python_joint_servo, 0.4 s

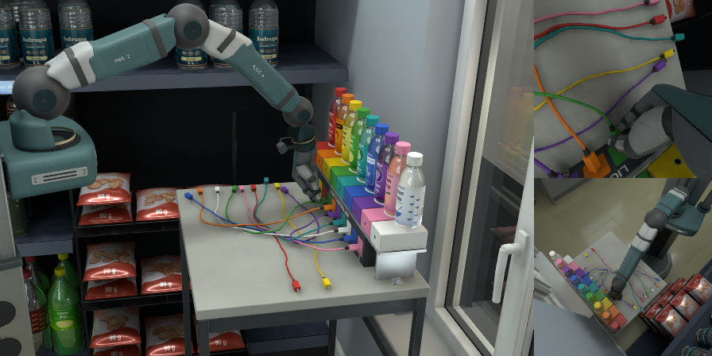R joints 6 63 72 31 -99, 697 -102 43, 23 -62 -75, 10 78 -62, 1, tips 18 36 124, 16 59 125, 7 45 63. Torso joints 733. Base. Camera -174 -1384 752, 45 80 -39, 87 -48 1
arm.servo_j([0.104, 1.100, 1.255, 0.541, -1.733])
arm.gripper.move(0.001)
arm.move_thumb(0.018, 0.036, 0.124)
arm.move_index(0.016, 0.059, 0.125)
arm.move_middle(0.007, 0.045, 0.063)
torso.move(0.733)
base.move(0.000, 0.000, 0.000)

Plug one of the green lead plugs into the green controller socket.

arm.servo_j([0.106, 1.111, 1.231, 0.552, -1.736])
arm.gripper.move(0.000)
arm.move_thumb(0.017, 0.048, 0.120)
arm.move_index(0.018, 0.046, 0.121)
